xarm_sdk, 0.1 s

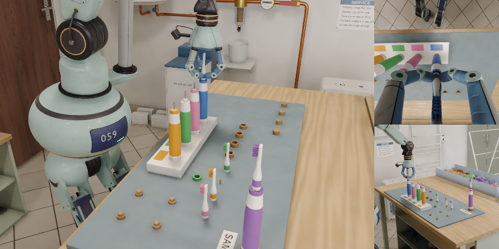R 312 161 176, -3 -2 -100, 19 98 -2, 8, tips 0 -13 131, 11 6 132, -9 6 133. Base. Camera 895 -604 486, -58 69 -43, 76 64 0
arm.set_servo_cartesian([311.8, 160.8, 175.7, -178.7, -1.6, 169.2])
arm.set_gripper_position(46)
arm.move_thumb(0.0, -12.6, 131.5)
arm.move_index(10.7, 6.2, 132.0)
arm.move_middle(-8.9, 5.6, 132.5)
base.move(0.0, 0.0, 0.0)

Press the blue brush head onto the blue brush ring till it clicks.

arm.set_servo_cartesian([311.4, 160.6, 179.2, -178.7, -1.6, 169.2])
arm.set_gripper_position(0)
arm.move_thumb(0.0, -4.6, 126.5)
arm.move_index(-3.3, -0.8, 122.0)
arm.move_middle(4.1, -1.4, 122.5)
